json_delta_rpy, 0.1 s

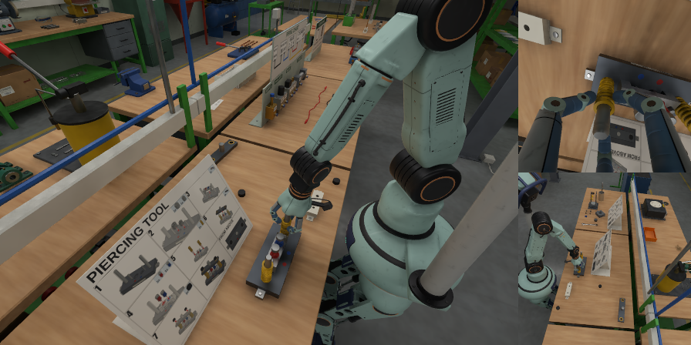R 290 124 93, 13 -5 -99, 29 96 -1, 29, tips 0 -23 146, 20 11 146, -19 11 146. Base. Camera 219 599 704, 25 -71 -66, -93 -37 4

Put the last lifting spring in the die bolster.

{"arm": {"grip": 0.30, "thumb": {"thumb_x": 0.0, "thumb_y": -1.0, "thumb_z": -0.1}}}
